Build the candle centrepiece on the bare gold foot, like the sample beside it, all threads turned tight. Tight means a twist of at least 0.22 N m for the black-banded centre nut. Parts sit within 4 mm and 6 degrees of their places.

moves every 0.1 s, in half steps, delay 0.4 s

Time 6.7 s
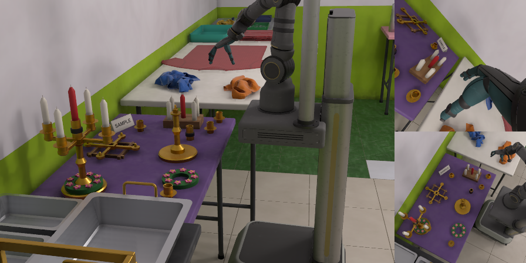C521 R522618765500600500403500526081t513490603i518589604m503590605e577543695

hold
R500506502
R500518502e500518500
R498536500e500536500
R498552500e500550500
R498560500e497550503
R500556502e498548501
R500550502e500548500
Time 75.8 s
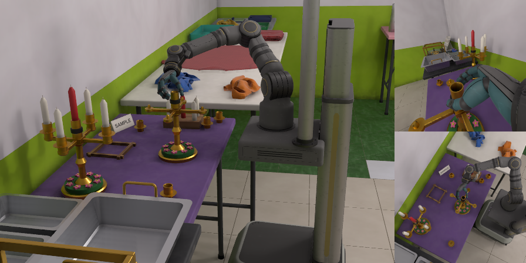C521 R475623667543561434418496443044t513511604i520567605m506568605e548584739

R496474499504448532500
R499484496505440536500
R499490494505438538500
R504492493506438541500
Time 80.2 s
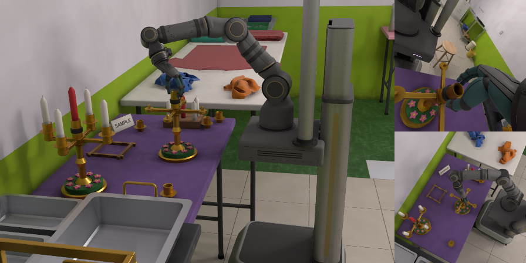C521 R475623667501600501567500426046t513510604i520568605m506569605e531574700

Rt500503500i500497500m500498500
Rt500509500i500492500m500492500
Rt500502500i500498500m500497500
Rt500506500i500498500m500498500
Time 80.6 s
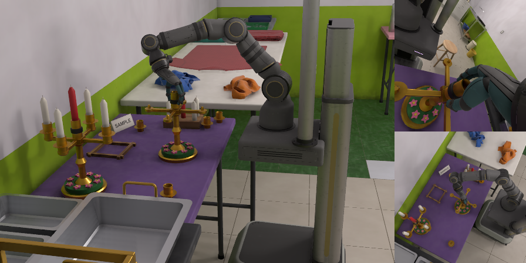C521 R475628667501600501567500426046t513510604i520568605m506569605e530574701

Rt499500500i500498500m500498500
Rt500504500i500495500m500495500
Rt500499500
Rt500501500i501500500m499500500
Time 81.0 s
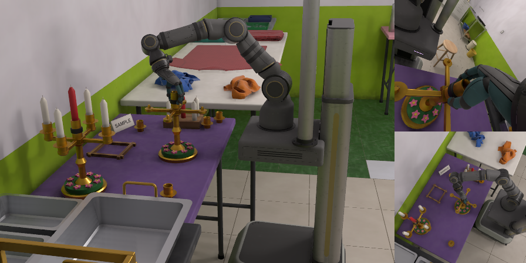C521 R475628667501600501567500426037t513514604i520564605m506564605e530574701

Rt500508499i500497499m499497499
Rt501516497i499494499m499494498
Rt501520495i499491498m500492497
hold
Ri499490498m500490497
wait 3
Re503496488
hold
R500500502500508500500e511492482
R500500502500532502500
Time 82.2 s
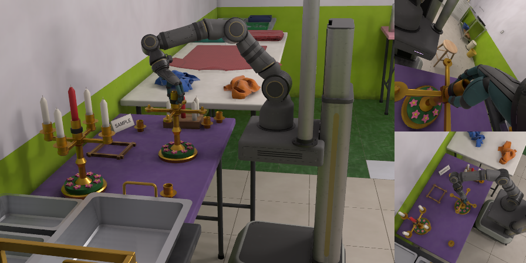C521 R475628667501600501567500426031t513518604i520561605m505561605e531574701

R500500502500562502500
R500500502500592500500
R500500502500612500500
R500500502500624500500
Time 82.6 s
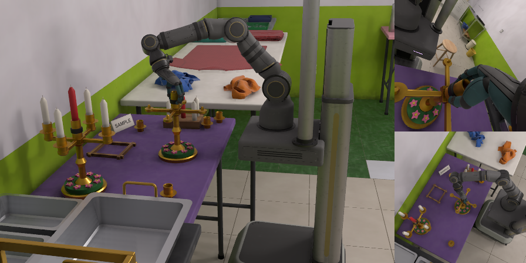C521 R475628667501600501565500424031t513518604i520561605m505561605e531573699

R500500502502626500500
R500500502502626500500
R500500502502626500500
R500500502500626502500
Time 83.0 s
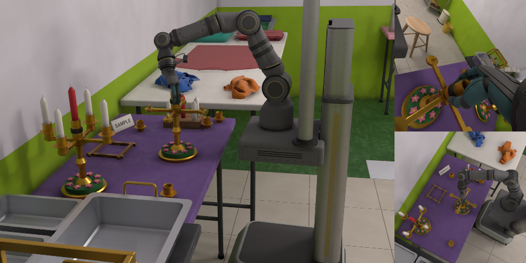C521 R475628667501600501511500401031t513518604i520560605m505561605e543566698

R500500502500624502500
R500500502501616502500e561504451
R500500502502612500500
R500500502502614500500e527516414
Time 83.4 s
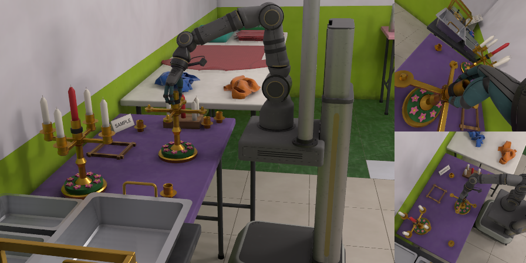C521 R475628667501600501435501424031t512518604i520560605m505561605e562560693

R498498501500618500500
R497500503502622500500
R499500504502624500500e466534405
R499498504502626500500e447540413
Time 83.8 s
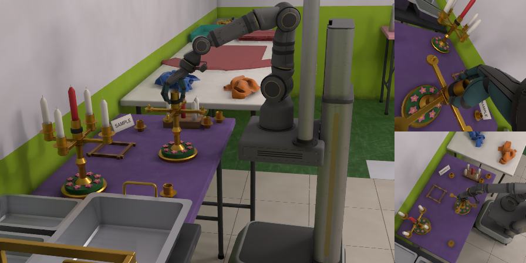C521 R475628667501600500401501489031t512518604i520561605m505561605e575561685

R499498504500628500500
R499500504500628502500
R499500504500624500500
R500500502500606500500
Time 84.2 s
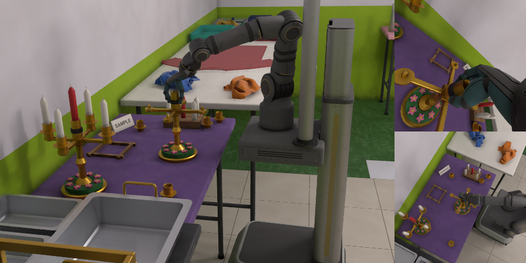C521 R475628667501600501422500562031t513518604i520560605m505561605e574566666

R500500502500582500500t501516496i499493498m500493498
R500496502500530500500t501506499i499497499m500497499e472512497
R500494502498476500500t501500500i500501500m500501500
R500492502498424500500t501499500i500502500
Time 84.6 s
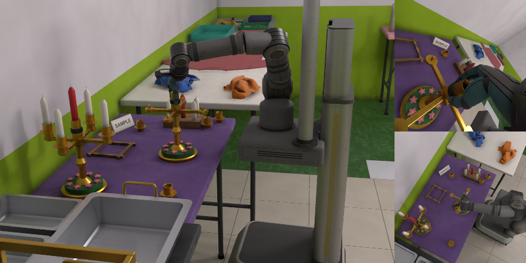C521 R475628667500600501491499600031t513517604i520560605m505561605e560577650

R500494502498394501500t500499500i500502500m500502500
R501494502498378501500t499499500i500503500m500503500
R501496502498374500500t499496500i500505500m500506500
R500498502500374500500t499495500i500505500
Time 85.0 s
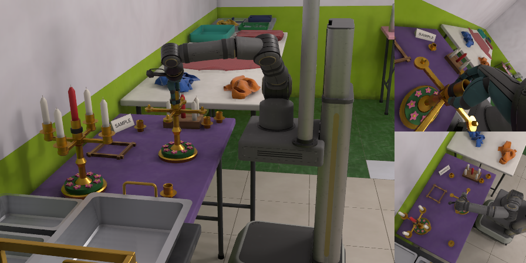C521 R475628667501600501503499600033t514515604i520561605m505561605e553582647

R498504500500374500500t499496500
R498506500500378500500t500499500i500502500
R500504500500382500500
R500500502500388500500
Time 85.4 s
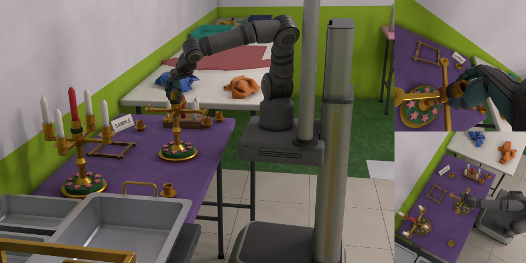C521 R475627667500600500432500574040t513513604i520565605m505566605e570569660

R498498501500390500500
R497498503500392500500
R497498503498386500500
R497498503498382500500
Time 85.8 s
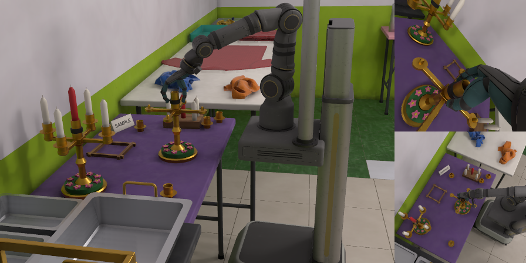C521 R475628667501600500400501505045t513510604i520568605m505568605e576561681

R498498501498376501500
R498498501498374501500
R500498502498374501500
R499500504498374500500t500504500i500496500m500496500
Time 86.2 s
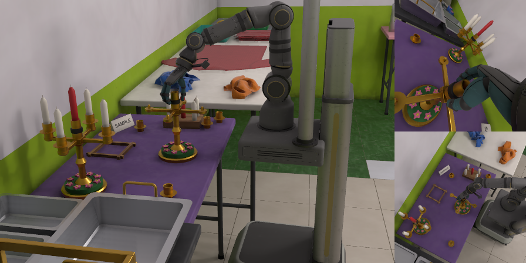C521 R475628667502600501421502439045t513511604i520568605m505568605e570560690

R500500502498374500500t500506500i500495500m500491500
R500500502500380500500m500490500
R500500502500398500500t500505500i500496500m500495500e423544494
R501498502500424500500t500504500i500496500m500501500
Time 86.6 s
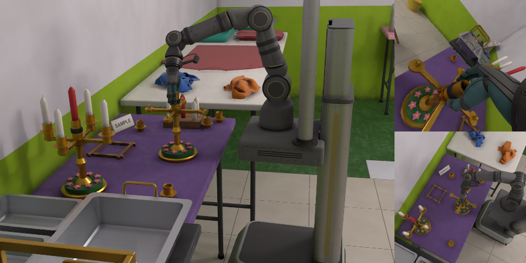C521 R475628667500600501489501401045t513511604i520568605m505568605e553562695

R501498502500458498500t500499500i500496500
Rt500504499i500498500m500496499
Rt500511498i499495499m500491498
R500500502t501513498i499494499
